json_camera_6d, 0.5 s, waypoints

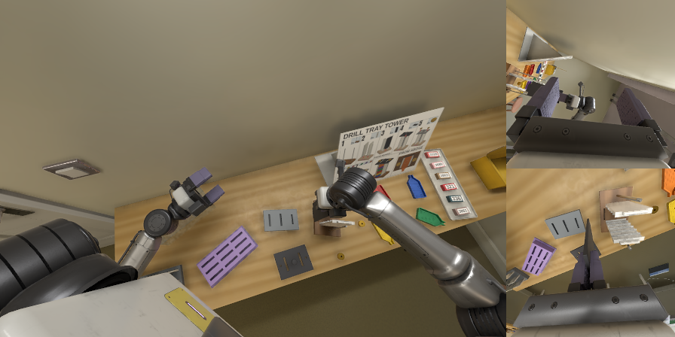R 222 112 596, 0 39 92, 100 3 -1, 4. L -120 43 578, 76 -62 21, -21 -54 -82, 94. Base. Camera 867, 0 -39 -92
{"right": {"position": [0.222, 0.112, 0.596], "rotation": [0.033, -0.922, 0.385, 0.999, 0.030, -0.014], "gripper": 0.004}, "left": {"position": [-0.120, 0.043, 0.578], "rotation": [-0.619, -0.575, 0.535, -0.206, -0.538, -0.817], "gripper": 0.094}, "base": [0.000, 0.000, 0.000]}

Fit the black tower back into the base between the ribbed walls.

{"right": {"position": [0.276, 0.106, 0.596], "rotation": [0.094, -0.915, 0.392, 0.996, 0.086, -0.036], "gripper": 0.000}, "left": {"position": [-0.120, 0.043, 0.578], "rotation": [-0.619, -0.575, 0.535, -0.206, -0.538, -0.817], "gripper": 0.094}, "base": [0.000, 0.000, 0.000]}
